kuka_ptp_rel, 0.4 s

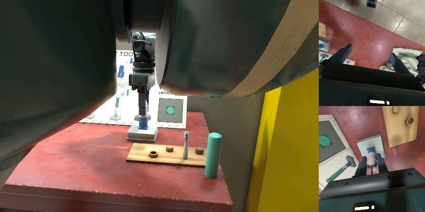R joints 74 24 -72 66 -108 94 143, 574 -167 92, 0 0 -100, -97 25 0, 27. L joints 91 46 -64 111 -79 115 -112, 398 196 294, 0 0 -100, 0 100 0, 110. Torso joints 333. Base. Camera -99 -166 301, 96 -7 -28, -6 -100 3

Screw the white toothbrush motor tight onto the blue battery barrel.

R: PTP_REL {A1 0.82, A2 0.22, A3 -0.29, A4 0.72, A5 0.32, A6 0.63, A7 -4.14}
R: GRIP(0.2)
L: PTP_REL {A1 0.02, A2 0.10, A3 0.06, A4 0.23, A5 0.08, A6 -0.01, A7 0.14}
